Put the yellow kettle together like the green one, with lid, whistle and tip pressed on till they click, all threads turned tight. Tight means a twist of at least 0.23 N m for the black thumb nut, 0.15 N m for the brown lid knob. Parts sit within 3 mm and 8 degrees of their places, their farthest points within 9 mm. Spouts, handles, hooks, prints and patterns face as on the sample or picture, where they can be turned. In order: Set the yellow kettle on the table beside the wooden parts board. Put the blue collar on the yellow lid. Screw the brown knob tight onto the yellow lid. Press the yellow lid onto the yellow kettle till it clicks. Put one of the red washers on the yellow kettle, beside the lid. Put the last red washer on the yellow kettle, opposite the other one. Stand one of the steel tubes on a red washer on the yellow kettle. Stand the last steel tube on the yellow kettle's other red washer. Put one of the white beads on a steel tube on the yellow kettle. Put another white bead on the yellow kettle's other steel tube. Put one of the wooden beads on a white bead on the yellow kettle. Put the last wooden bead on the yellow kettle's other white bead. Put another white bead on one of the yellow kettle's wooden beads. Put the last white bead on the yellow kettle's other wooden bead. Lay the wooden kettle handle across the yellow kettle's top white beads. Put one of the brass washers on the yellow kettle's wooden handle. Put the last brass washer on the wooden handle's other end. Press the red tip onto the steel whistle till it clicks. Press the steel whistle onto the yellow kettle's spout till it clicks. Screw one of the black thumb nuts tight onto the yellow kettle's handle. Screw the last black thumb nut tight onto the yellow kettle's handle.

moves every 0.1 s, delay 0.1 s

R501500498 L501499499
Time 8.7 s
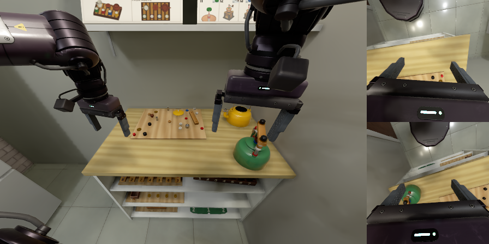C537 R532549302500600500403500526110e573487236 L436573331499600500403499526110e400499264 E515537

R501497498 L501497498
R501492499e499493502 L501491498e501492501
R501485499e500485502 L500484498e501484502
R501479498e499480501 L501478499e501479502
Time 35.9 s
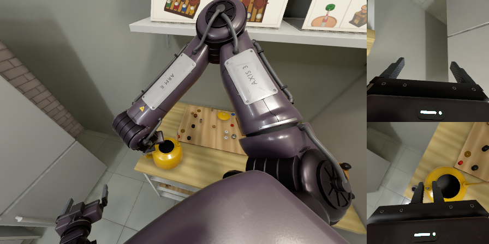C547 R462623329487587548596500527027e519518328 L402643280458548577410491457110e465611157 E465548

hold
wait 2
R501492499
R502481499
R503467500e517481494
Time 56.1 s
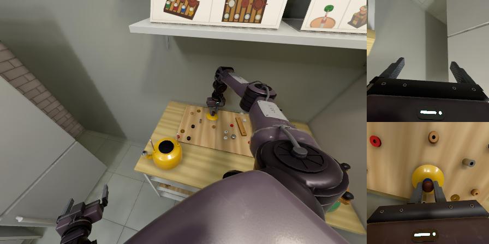C547 R552653406500600500400500496025e564568336 L402644280458548577410490457110e464611157 E465548

R500501498500555501500
R500501498500551500511
R500501498500531500500
R500501498500511500500
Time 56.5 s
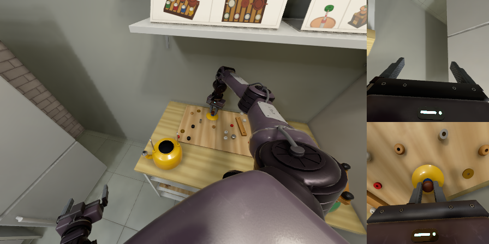C547 R552653406500600500426500567031e563570336 L402644280458548577410490457110e464611157 E465548

R500500498
hold
hold
hold
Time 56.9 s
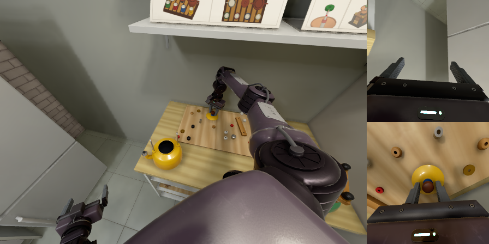C548 R552653406500600500428500569036e563570335 L401644280458548577410490457110e464611156 E465548

hold
R500498499500477500500
R500497499500454500500
R499497499500447500500
R500498498500446500500
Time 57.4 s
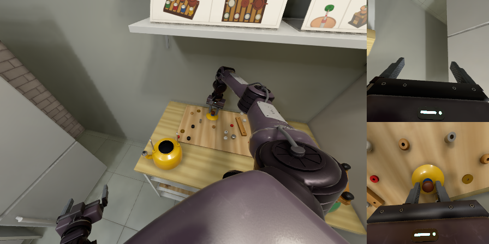C548 R552653406500600500405500531036e562569336 L401644280458548577410490457110e464611156 E465548

R500498498500446500500
R500498498500446500500
R499499498500446500500
R500499498500446500500
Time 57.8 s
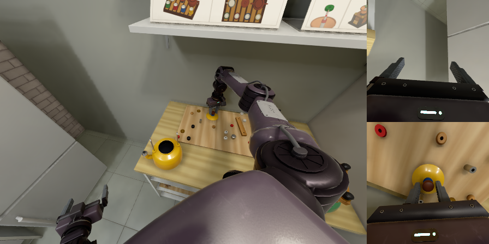C547 R552653406500600500408500461036e563568336 L401644280458548577410490457110e464611156 E465548

R500498498500446500500
R500498498500446500500e499494502
R500499498500446500500
R500499498500446500500
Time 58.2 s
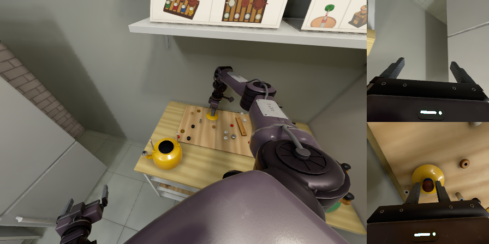C547 R552652406500600500467500406036e563565336 L401644280458547577410490457110e464611156 E465548

R499499498500446500500
R499498498500446500500
R500498498500446500500
R500499498500446500500
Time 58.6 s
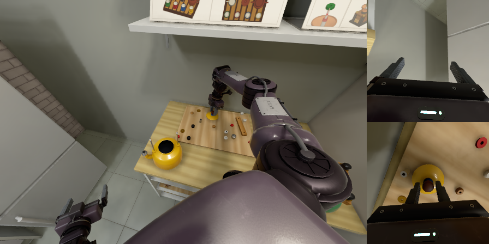C548 R552652406500600500547500412036e563563337 L401643280458548577410490457110e464611156 E465548

R500499498500445500500
R500499498500446500500
R500498498500446500500
R500498498500446500500e499491500
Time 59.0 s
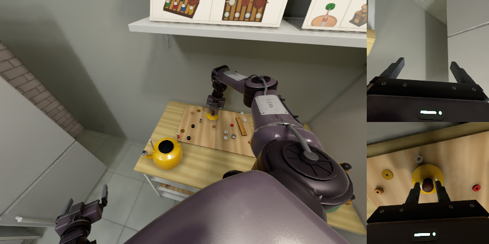C548 R552652406501600500597499475036e563561337 L401643280458548577410490457110e464611156 E465548

R500498498500446500500
R500499498500446501500
R499499498500446501500
R499499499500446500500
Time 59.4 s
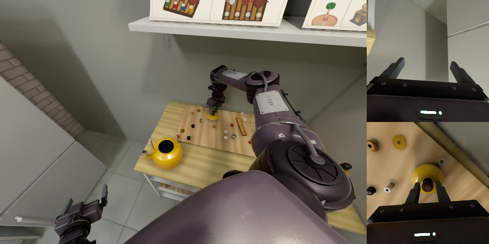C547 R552652406500600500584500554036e564557337 L402643280458547577410490457110e464611156 E465548

R500499498500446500500
R500498498500450500500
R500498498500469500500
hold
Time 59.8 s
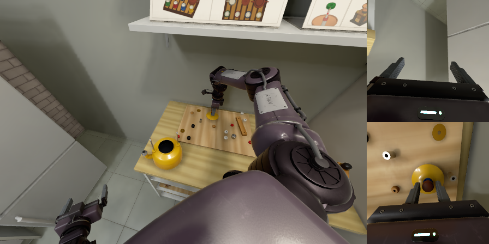C548 R552652406500600500519500598036e563554337 L402643280458548577410490457110e464611156 E465548

hold
R500499498501500500464
hold
hold
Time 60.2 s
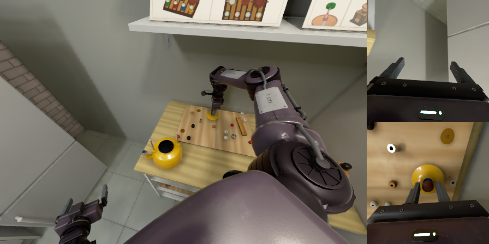C548 R552652406500600500510500600036e564554337 L402643280458548577410490457110e464611156 E465548

hold
hold
hold
R500499499500504500500
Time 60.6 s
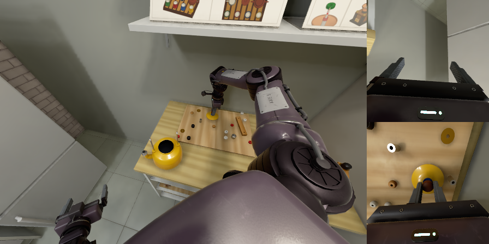C547 R552652406500600500510500599025e564554337 L401643280458548577410490457110e464611156 E465548

R500500499500523500500
R500500498500544500500
R500501497500553500500
R500501498500554500500
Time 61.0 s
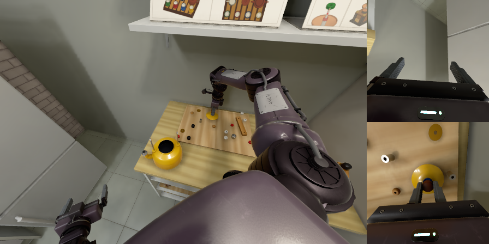C547 R552652407500600500552500585025e564556337 L402643280458548577410490457110e464611156 E465548

R500501498500555500500
R500501498500555500500
R501501498500555500500
R501501498500555500500
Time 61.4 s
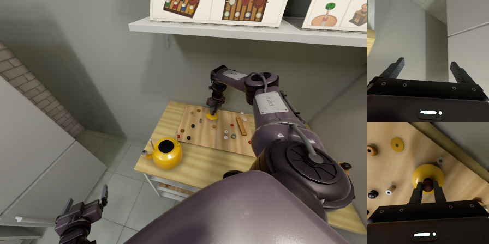C547 R552652407500600500596500529025e563559337 L402643280458548577410490457110e464611156 E465548

R501501498500554500500
R501501498500554500500
R501501498500555500500
R501501498500555500500
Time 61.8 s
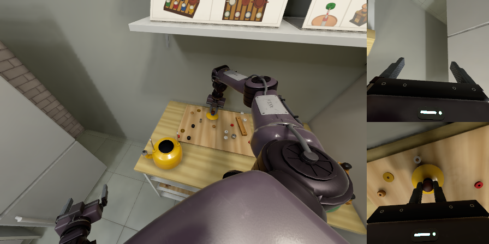C547 R552652407500600500586500449025e563562337 L402643280458548577410490457110e464611156 E465548

R501501498500555499500
R501501498500555499500
R501501497500555499500
R501501497500555500500
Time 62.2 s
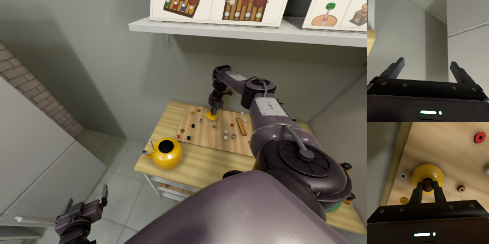C547 R552652407500600500510500400025e563565337 L402643280458548577410490457110e464611156 E465548

R500501497500555500500
R500501497500554500500e497502501
R500501498500554500500
R500501498500555500500
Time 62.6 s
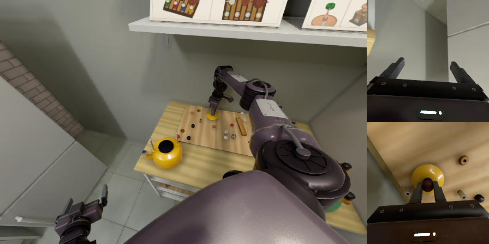C547 R552652407500600500441500419025e563566336 L402643280458548577410490457110e464611156 E465548

R500501497500555499500
R500501497500554500500
R499501498500554500500
R499501498500555500500
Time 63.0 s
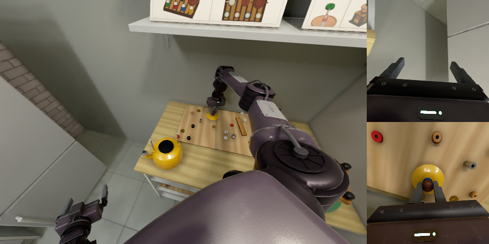C547 R552652407500600500401500490025e563567336 L402643280458548577410490457110e464611156 E465548

R499501498500555500500
R500501498500554500500
R500501498500555500500
R500501498500551500511
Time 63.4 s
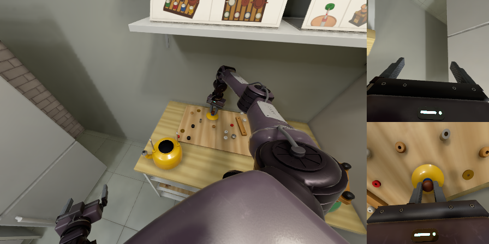C547 R552652407500600500425500566025e562569336 L401643280458548577410490457110e464611157 E465548

R499501498500531500500
R499501498500511500500
hold
hold
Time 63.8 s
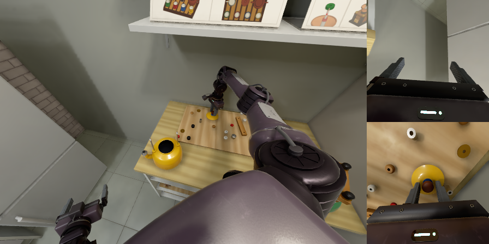C547 R552653406500600500466500594036e562570335 L401643280458548577410490457110e464611156 E465548

hold
hold
R500498498
hold
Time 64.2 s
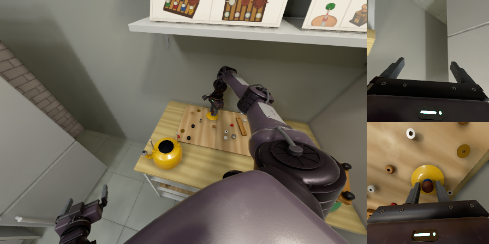C547 R552653406500600500466500594036e562570335 L401643280458547577410490457110e464611156 E465548

R500499498500496500500
R500498498500477500500
R500497498501456500500
R500497498501448500500
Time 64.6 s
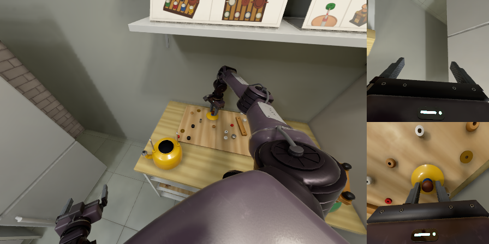C548 R552652406500600500436500577036e563570335 L401643280458548577410490457110e464611156 E465548

R500498498500446500500
R500498498500445500500
R499499498501446500500e500493503
R500499498501446500500
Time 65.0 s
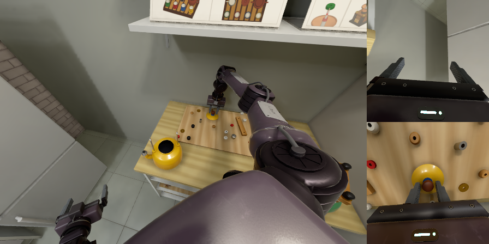C548 R552652406499600500400499505036e563568336 L401643280458548577410490457110e464611156 E465548

R500498498500446500500
R500498498500446500500
R499499498501446500500
R499499498501446500500
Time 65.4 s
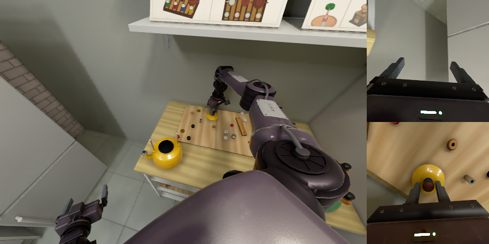C547 R552652406499600500422499438036e563566336 L401643280458548577410490457110e464611156 E465548

R500498498500446500500
R500498498500446500500
R500499498501445500500
R499499498501445500500
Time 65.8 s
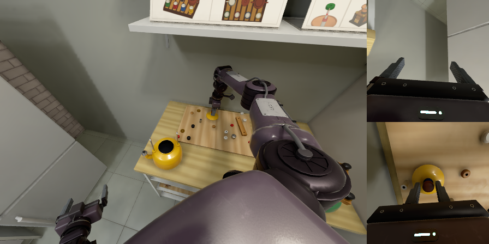C548 R552652406499600500504500400036e563564336 L402643280458548577410490457110e464611156 E465548

R500499497500446499500
R500498498500446500500
R500498498500446500500
R500499498501446500500
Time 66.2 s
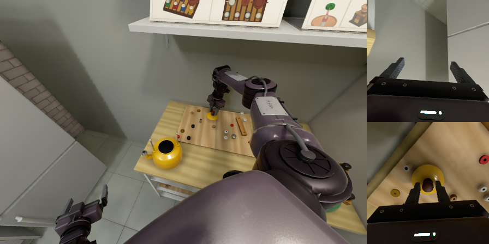C547 R552652406500600499569500428036e563563337 L401643280458548577410490457110e464611156 E465548

R500499498501446500500
R500499498500446500500
R499498499500446500500
R499498498500446500500e497491502
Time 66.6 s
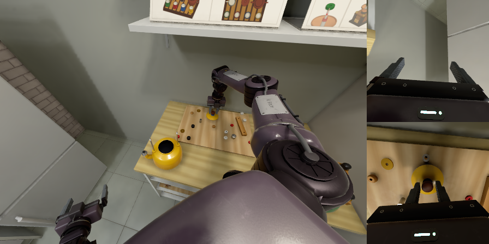C547 R552652406500600500600500502036e563561337 L401643280458547577410490457110e464611156 E465548

R500498498500446500500
R501499498500446500500
R500499498500446500500
R499499498500446501500
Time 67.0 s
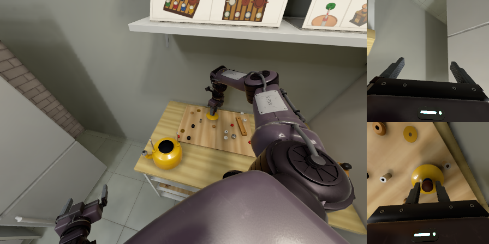C547 R552652406500600500566500575036e563557337 L401643280458547577410490457110e464611156 E465548

R500499498500449501500
R500498498501469500500
R499498498501489500500
hold
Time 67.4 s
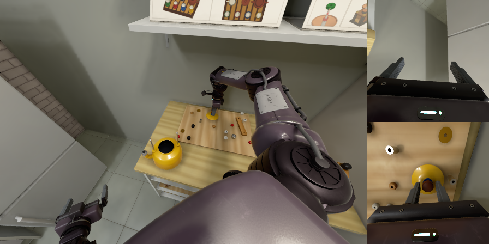C548 R552652406500600500514500599036e564555337 L402643280458548577410490457110e464611156 E465548

R500499498500501500464
hold
hold
hold
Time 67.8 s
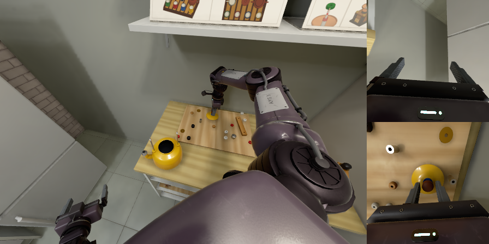C548 R552652406500600500514500599036e564554337 L401643280458548577410490457110e464611156 E465548

hold
hold
R500499499500503500500
R500500499500523500500
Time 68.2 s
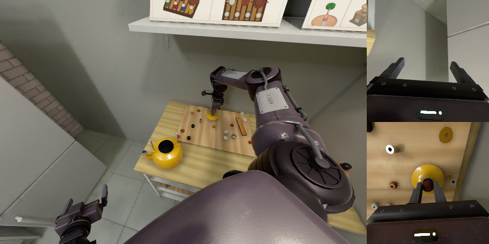C547 R552652406500600500514500599026e564554337 L401643280458548577410490457110e464611156 E465548

R500500498500544500500
R500501498500553500500
R500501498500555500500
R500502498500555500500
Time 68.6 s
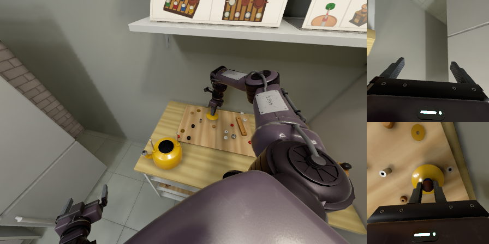C547 R552652407500600500571500571026e564557337 L402643280458548577410490457110e464611156 E465548

R500502498499555500500
R500501498499555500500
R500501498500555500500
R500501498500555500500
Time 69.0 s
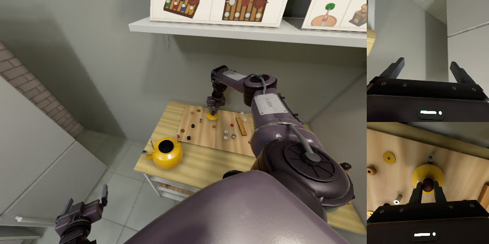C547 R552652407500600500600500495026e563560337 L402643280458548577410490457110e464611157 E465548

R501501498500555500500
R501501498500555500500
R501501498500555500500
R501501498500555500500
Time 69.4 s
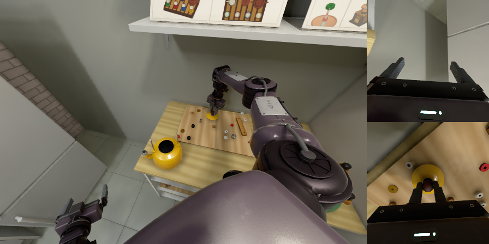C547 R552652407500600500564500423026e563563337 L402643280458548577410490457110e464611157 E465548

R501501498500555500500
R501501498500555500500
R501501498500555500500
R501501498500555500500
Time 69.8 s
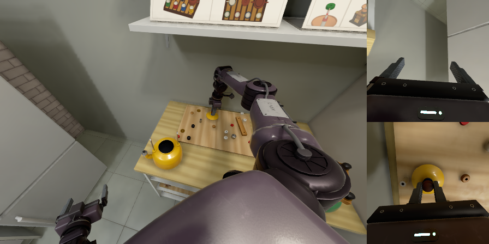C547 R552652407499600500486500401026e563565336 L402643280458548577410490457110e464611156 E465548

R501501498500556499500
R501501498499556500500
R501501498500555500500
R500501498500555500500
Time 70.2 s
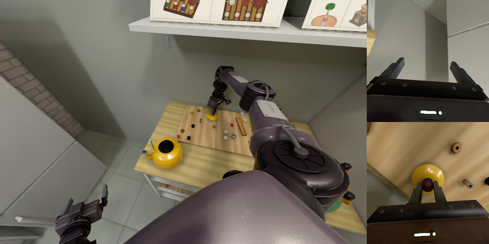C547 R552652407500600500412500453026e563568336 L402643280458548577410490457110e464611156 E465548

R501501498500555500500e496501501
R500501497500555500500
R500501497500554500500
R500501498499555500500
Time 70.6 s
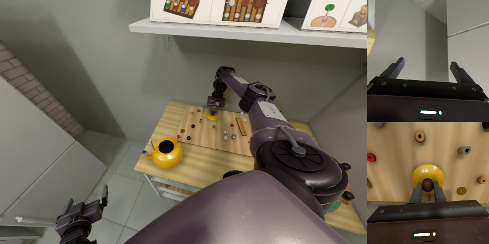C547 R552653407500600501403500524026e563568336 L402644280458548577410490457110e464611156 E465548

R500501498499555500500
R500501498500555500500
R500501498501551500511
R500501498500532500500
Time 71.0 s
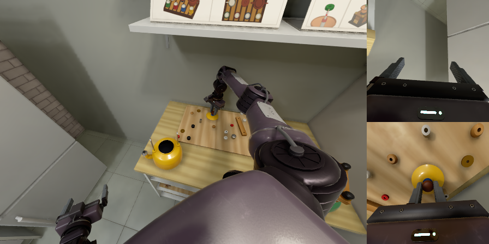C547 R552653407500600500451500587026e562570336 L402643280458548577410490457110e464611157 E465548

R500501498500512500500
hold
R500500498
hold
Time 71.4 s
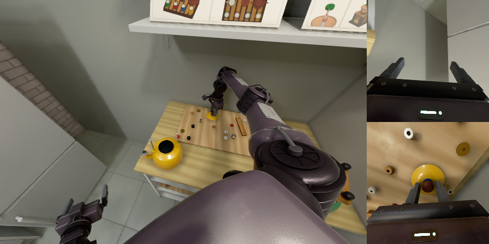C548 R552653406500600500469500595037e562571335 L401643280458548577410490457110e464611156 E465548

hold
hold
hold
hold
R499498498500477500500
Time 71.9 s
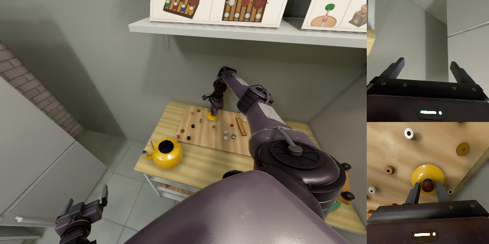C547 R552653406500600500469500595037e562571335 L401643280458548577410490457110e464611156 E465548

R499497498500454500500
R500497498500446500500
R500498498500445500500
R500498498500445500500
